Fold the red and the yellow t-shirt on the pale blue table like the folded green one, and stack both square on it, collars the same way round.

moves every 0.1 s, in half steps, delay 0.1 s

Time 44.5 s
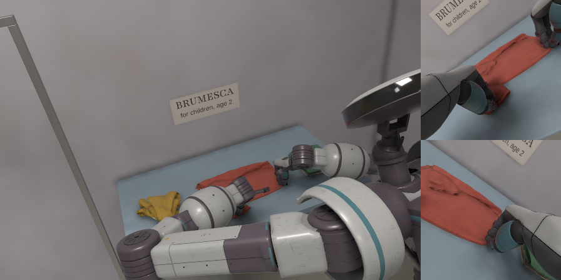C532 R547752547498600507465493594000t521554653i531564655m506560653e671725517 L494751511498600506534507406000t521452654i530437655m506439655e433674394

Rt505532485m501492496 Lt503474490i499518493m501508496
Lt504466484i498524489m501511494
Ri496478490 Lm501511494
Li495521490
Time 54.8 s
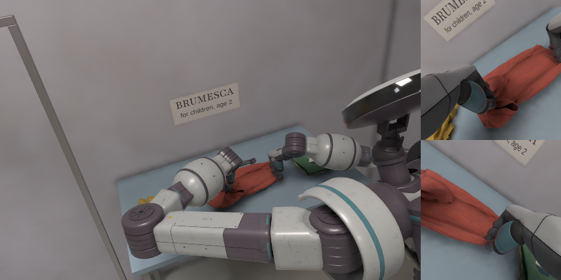C532 R542747556500600500465500594000t522548654i531566656m506562653e665721522 L486737534500600500534500406000t522450653i531440654m508440654e435666411

R497502507 L486506533
R497502507 L488508534
R497502509 L488510534
R498502508 L489512531e507500522
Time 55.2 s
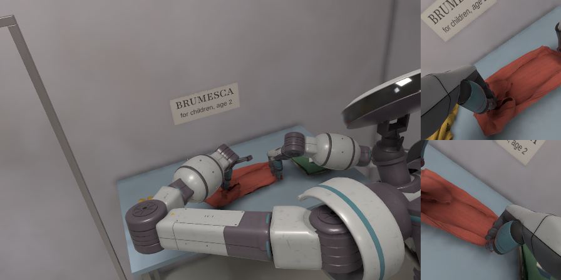C532 R542747558500600500465500594000t522548654i531566656m506562653e664721522 L484738541500600500534500406000t522450653i531440654m508440654e437667415

R498502508 L490512528
R497504507 L490516528
R497504507 L490522525
R497506507 L491524523
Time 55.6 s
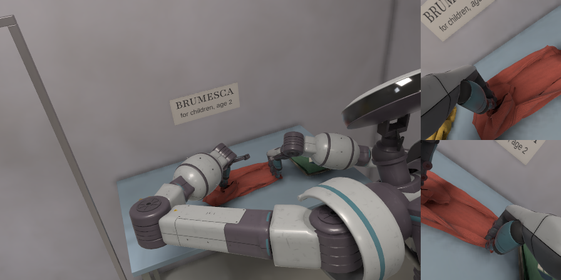C532 R541748559500600500465500594000t522548654i531566656m506562653e664721522 L481742547500600500534500406000t522450653i531440654m508440654e438668420

R499504506 L493524519
R498504504 L494518513
L497512509
hold
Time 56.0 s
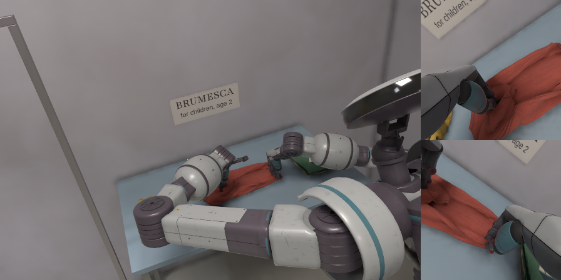C532 R541749560500600500465500594000t522548654i531566656m506562653e663721522 L480746550500600500535500406000t522450653i531440654m508440654e439670422

L501502502
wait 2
L498498504
L497494509
L494490516
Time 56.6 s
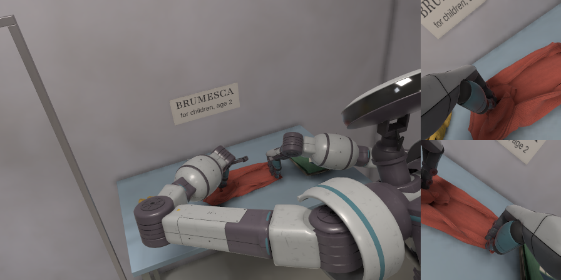C532 R541749560500600501465499594000t522548654i531566656m506562653e663721522 L480746550500600500534500406000t522450653i531440654m508440654e439670423

L492490522
L491494527e506492517
L492498529e509490525
L491502527e510498522
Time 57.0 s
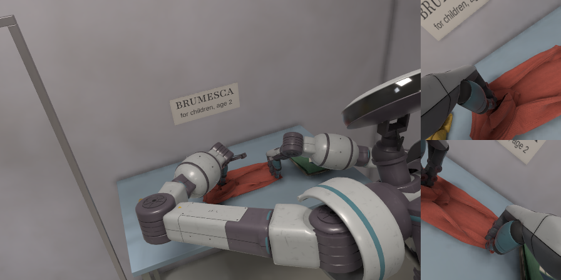C532 R541749560500600501465499594000t522548654i531566656m506562653e663721522 L478744555500600500535500406000t522450653i531440654m508440654e441669426

L494508523e508508516
L493508519e506506513
L496508512
L497504507
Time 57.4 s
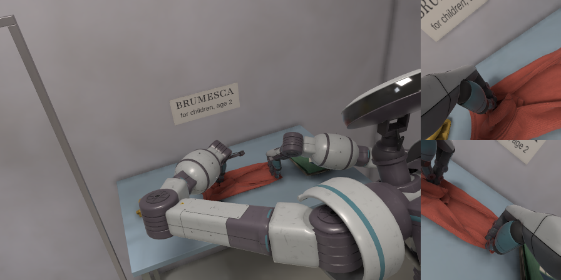C532 R541749560500600501465499594000t522548654i531566656m506562653e663722522 L477745560500600500535500406000t522450653i531440654m508440654e442670429

hold
hold
hold
hold
hold
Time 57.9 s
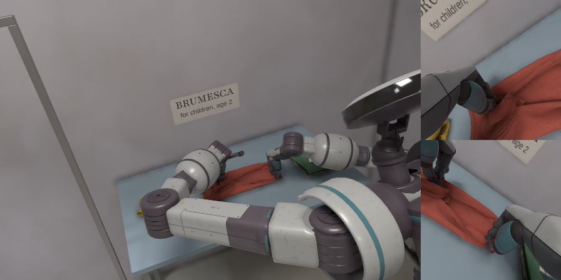C532 R541749560500600501465499594000t522548654i531566656m506562653e663722522 L477746560500600500535500406000t522450653i531440654m508440654e442670429

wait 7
Rt504535484i498476489m500492496 L501500502
R501500502t502523490i499486493m500500498 L499500503t502479491i498511495m499502497
R499498503t501500497i499508500m500514501 L499500506t500502498i500492500m498487500
Rt500483499i499517500m500520501 L496500505t500517500i500479501m498478500
Rt500479500i499519500 L499500506t500522501i501480500m499479501
Rt499480501i500516499m500514501 L498500504t501517501i499483500m500486501
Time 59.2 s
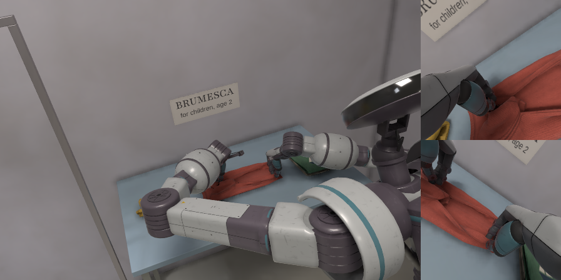C532 R541748560500600501465499594014t522542652i530576655m506577654e663721522 L477746561500600500534500406010t521457653i531427655m506425654e443670430

R499498503t500492500i500507499m500507500 L499500506t500507500
Rt500499500m500504500 L498500504
Ri500499500m500501500 L498500504
R500498500 L498500504
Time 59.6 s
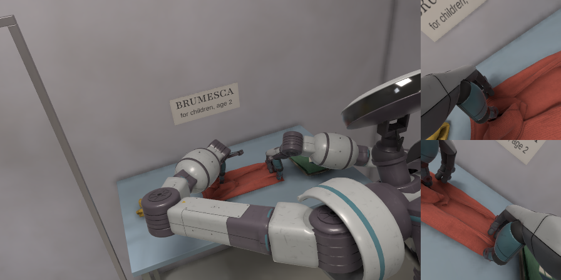C532 R541748561500600501465499594037t521529653i530587654m506586654e663721522 L476745562500600500534500406032t521468653i530416654m506416654e443670431

L499498506
R498498501 L499500506
R499498503 L498500504
L498500504
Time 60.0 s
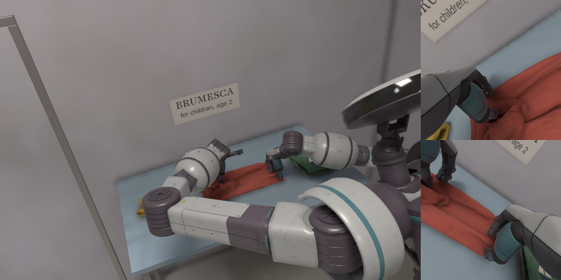C532 R540748561500600501465499594036t521530653i530586654m506586654e663721522 L476745563500600500534500406033t521469653i529415654m506416654e443670431

hold
hold
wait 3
R497490499500498500500t500496500i500504500m500504500 L498490501500504500500t500503500i500497500m500496500
R496478498500494500500t500494500i500506500m500506500 L498478501500508500500t500507500i500493500m500493500
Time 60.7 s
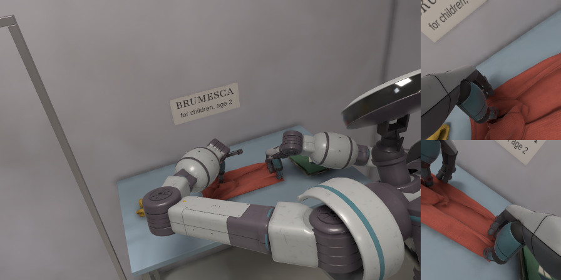C532 R541747561500600501465499594036t521530653i530586654m506586654e663721522 L476745563500600500534500406033t521469653i529415654m506416654e443670432

R493462497500488500500e501476513 L496464500500512500500t500507500i500493500m500493500
R492456495499482498500 L493458500500518500500m500495500
R488458493500476500500 L488462500500524500500
R485468491498472501500 L486476500500528500500t500501500
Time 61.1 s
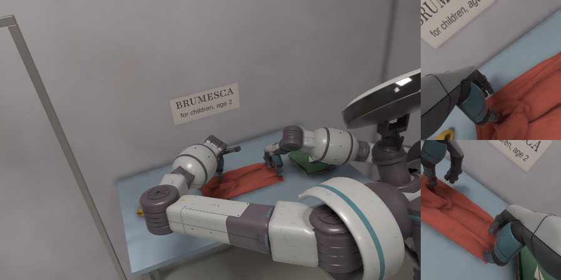C532 R539740560500600501456500590048t521524653i530592654m506592654e663716525 L475738564500600500524500403047t521475653i530408654m506408655e442666430

R480476491498470501500 L483486499500530500500
R477476494500468500500 L481486500500530500500e493486490
R476480492500468500500 L479488497499530498500
R475482490500470500500 L478486495499530498500
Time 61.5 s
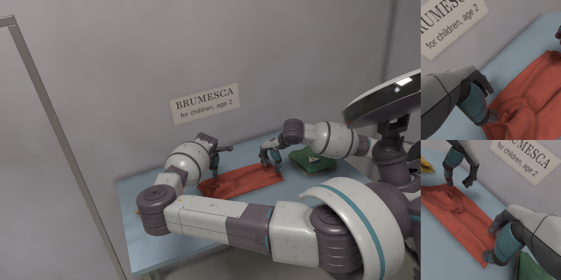C532 R535735559500600501438500578048t521524653i530592654m506592654e663713527 L471735563499600500503500400048t521476653i530408654m506408655e441664427

R472484487498470501500 L477490494499532498500
R468484487498468501500 L476492496502532499500
R468486487498468501500 L475494497502530499500
R466488488500470500500e483484511 L476494496500530500500
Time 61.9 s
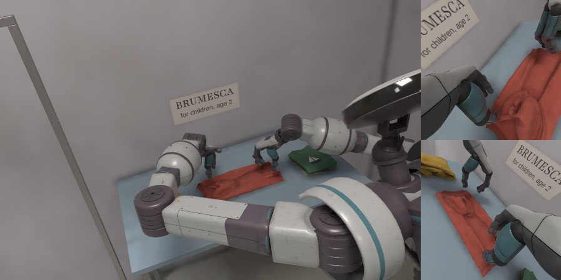C532 R529731556500600500422500562048t521524653i530592654m506592654e660711529 L467733562500600500481500402048t521476653i530408654m506408655e440665426

R465490487500470500500e482484512 L476494496499532498500
R465492487498470501500 L478498495499532498500
R464496485498470501500 L478500495500530500500
R461496487498470501500 L479498497500530500500
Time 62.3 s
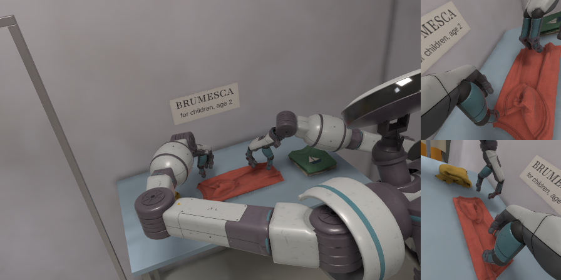C532 R522730553500600500410500544048t521524653i530592654m506592654e655708531 L462732561500600500460500408048t521476653i530408654m506408655e441668427

R460496486500468500500 L481498496500530500500e508504519
R461500484500468500500 L482502498500532500500
R459500484500470500500 L482502498500532500500
R456502483498470501500 L486506497499530498500
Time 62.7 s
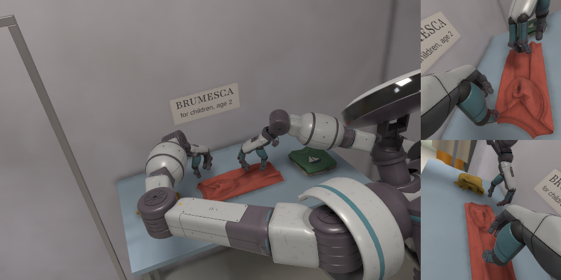C532 R514729550500600501403500523048t521524653i530592654m506592654e648706532 L458731561500600501441501419048t521476653i530408654m506408655e443670430

R451502484498470501500 L484506498501530497500
R450504482498470501500 L484510498501530497500
R448506482500470500500 L486514497502530499500
R448508482500470500500 L486514497500530500500
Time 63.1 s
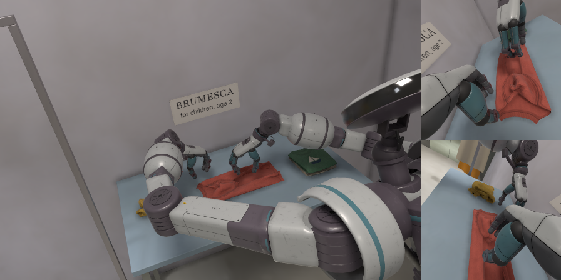C532 R504730546500600500400500502048t521524653i530592654m506592654e637705533 L455733560502600501425503434048t521476653i530408654m506408655e446673435

R448508482500472500500 L489512498500528500500
R453508483500476500500 L490512499500524500500
R466504488501482502500e464490500 L493510500500518500500
R477502491501488502500 L496508500499512498500
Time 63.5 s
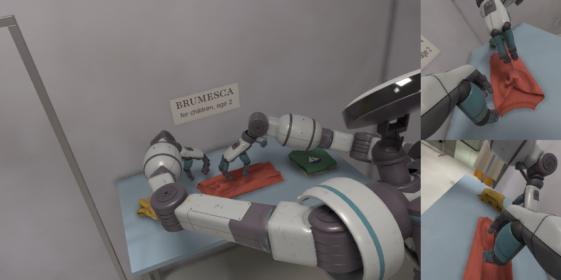C532 R494731543501600500401501483048t521524653i530592654m506592654e627704532 L453736560503600502414504449048t521476653i530408654m506408655e450675441

R488500496
L502502499498502501500
R501502502500500500500 L499500498
hold
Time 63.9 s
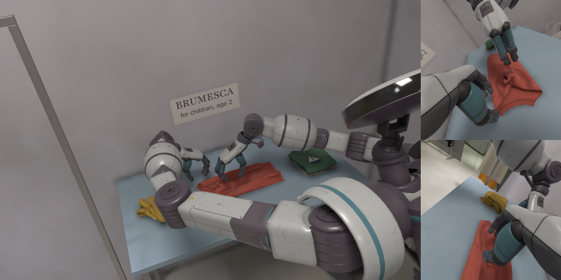C532 R492731542500600501402500479048t521524653i530592654m506592654e625703532 L453736560503600501412503453048t521476653i530408654m506408655e451675443

L500500500500500500500
R499500498
R491500497500498500500 L500500500500502500500
R480500491500496500500 L500500500500504500500
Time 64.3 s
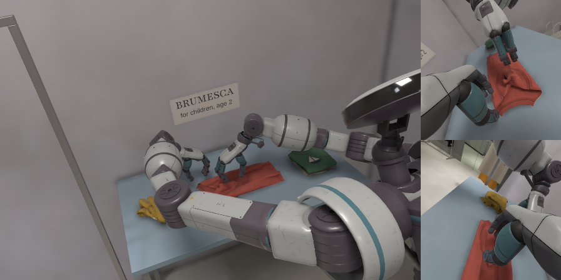C532 R492732542500600501402500479048t521524653i530592654m506592654e625704532 L453736560503600501412503453048t521476653i530408654m506408655e451675443

R465504487500494500500 L500502500500506500500
R452508481500494500500 L499506498500506500500
R443514478500492500500 L502508499500508500500
R440516477500490500500 L502512499500510500500
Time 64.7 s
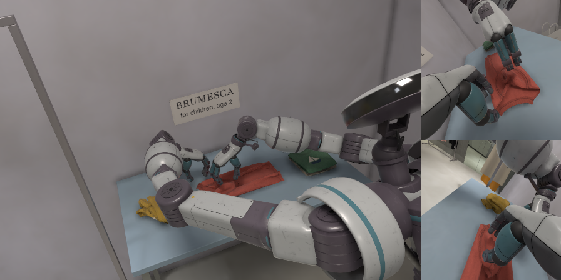C532 R483733538500600500403500474048t521524653i530592654m506592654e616703530 L453737560503600501410503457048t521476653i530408654m506408655e452675444

R444522479500490500500 L502514499500510500500
R448526482500490500500 L502518499500510500500e510500515
R453532483500490500500 L500518500500510500500
R459532484501492502500 L500520500500508500500
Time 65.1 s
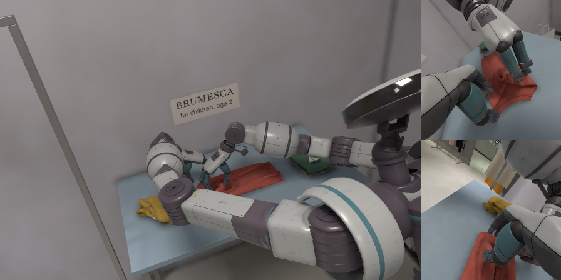C532 R472738534501600500406501467048t521524653i530592654m506592654e604703526 L453740559503600501407504464048t521476653i530408654m506408655e454676447

R468538487 L500528500
R475542490 L500532500
R481536493 L500526500
R489526498 L500518500
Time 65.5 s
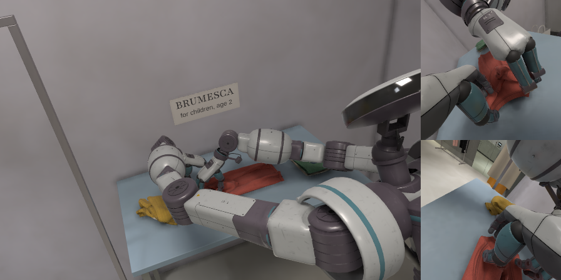C532 R466746532500600500406500465048t521524653i530592654m506592654e599706522 L453746559503600501406504465048t521476653i530408654m506408655e456679449

R496512498
hold
hold
hold
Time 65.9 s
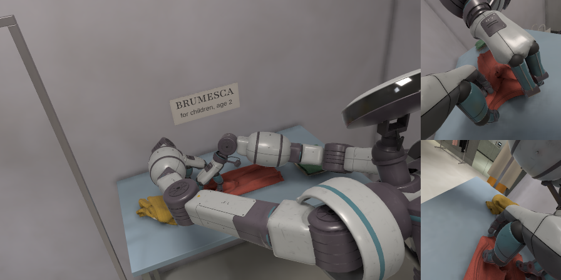C532 R466748532500600500406500466048t521524653i530592654m506592654e599706522 L453747559503600501406504465048t521476653i530408654m506408655e456679449

R500502500 L500504500
R500506500e500496504 L500506500
R500510500 L500510500
R501514502 L500512500
R500516500 L500514500
